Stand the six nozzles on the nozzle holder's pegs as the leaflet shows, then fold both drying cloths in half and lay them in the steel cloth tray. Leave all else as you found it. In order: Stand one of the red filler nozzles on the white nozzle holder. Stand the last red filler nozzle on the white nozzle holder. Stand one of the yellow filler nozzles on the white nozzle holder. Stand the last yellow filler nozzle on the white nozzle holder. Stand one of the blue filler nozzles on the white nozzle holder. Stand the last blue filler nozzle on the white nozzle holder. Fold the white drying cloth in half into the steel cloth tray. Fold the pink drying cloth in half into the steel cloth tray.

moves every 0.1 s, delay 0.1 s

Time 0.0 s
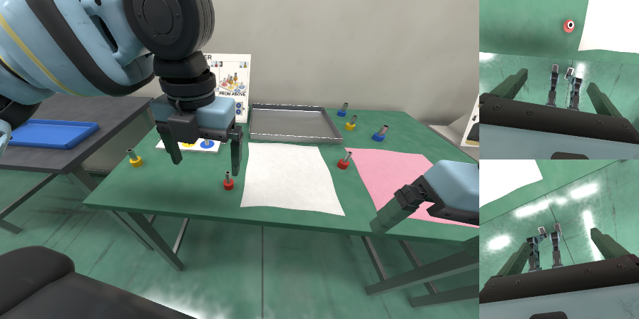C542 R568564272500600500596500474110e629543241 L485556304500600500596500474110e409520306 E515543

hold
R500497500 L500497500e502503502
R500489500e499493500 L500489500e505505505
R500481500501500500500e498484499 L500481500501500500500e506502505
R500475500e498477498 L500475500e507496503
R500474499e498476498 L500474499e507493502
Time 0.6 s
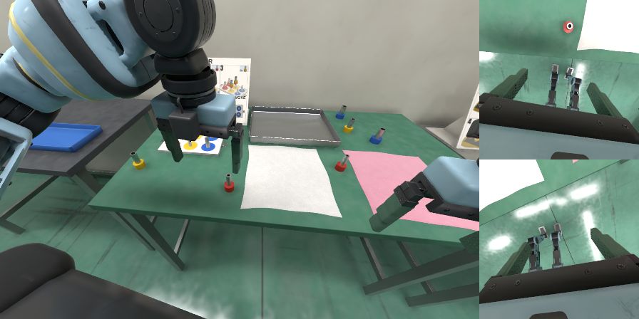C542 R569563274500600500596500474110e629543243 L485555306500600501596500474110e412527309 E515543

R500475500e498476498 L500475499e506490501
R500482500e498481497 L500482500e504492500
R500485500e498484497 L500486501e504493499
R500489500e499486495 L501489501e503495499
R500498500499500500500e499493497 L500498500499500500500e503503500
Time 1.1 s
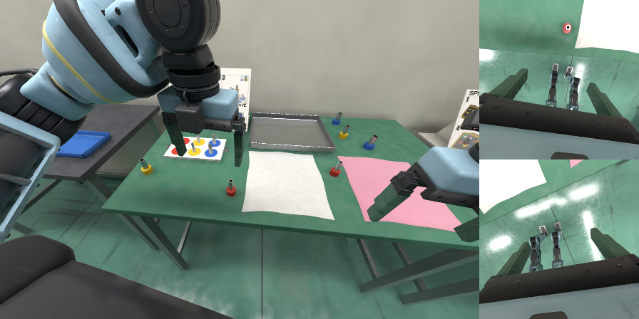C542 R570564278500600500596500474110e629545245 L487556310500600501596500474110e416534313 E515543

Le503507501
hold
hold
L500499500
R500499500 E497500
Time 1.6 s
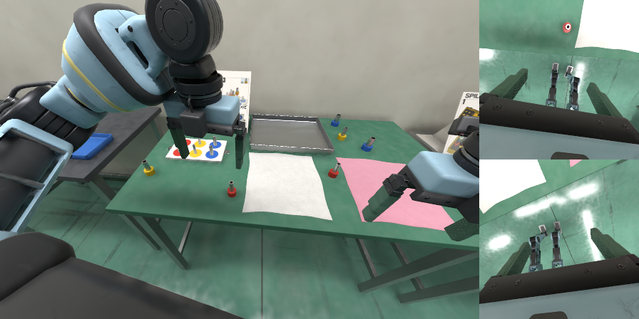C542 R570566279500600500596500474110e629546245 L487558311501600500596500474110e417537314 E515543

E483501
E463502
E450502
E457501
hold
